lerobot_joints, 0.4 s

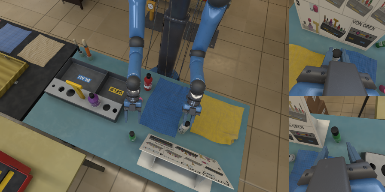R joints -21 24 80 0 -63 1, 686 12 962, 62 23 -75, 35 -94 0, 62. L joints 10 4 110 0 -72 0, 587 306 969, 66 12 -74, 18 -98 0, 27. Torso joints 737. Base. Camera 973 182 1911, -43 -16 -89, -38 92 2
{"right_j1.pos": -20.7, "right_j2.pos": 24.4, "right_j3.pos": 80.2, "right_j4.pos": -0.4, "right_j5.pos": -63.2, "right_j6.pos": 0.6, "right_grip.pos": 66, "left_j1.pos": 10.0, "left_j2.pos": 3.7, "left_j3.pos": 110.0, "left_j4.pos": -0.3, "left_j5.pos": -71.8, "left_j6.pos": 0.1, "left_grip.pos": 29, "t1.pos": 736.9, "forward.pos": 0.0, "left.pos": 0.0, "turn_left.pos": 0.0}

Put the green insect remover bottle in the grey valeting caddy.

{"right_j1.pos": -20.6, "right_j2.pos": 26.2, "right_j3.pos": 76.8, "right_j4.pos": -0.2, "right_j5.pos": -61.5, "right_j6.pos": 0.3, "right_grip.pos": 66, "left_j1.pos": 10.1, "left_j2.pos": 3.8, "left_j3.pos": 109.7, "left_j4.pos": -0.2, "left_j5.pos": -71.8, "left_j6.pos": 0.1, "left_grip.pos": 0, "t1.pos": 736.8, "forward.pos": 0.0, "left.pos": 0.0, "turn_left.pos": 0.0}
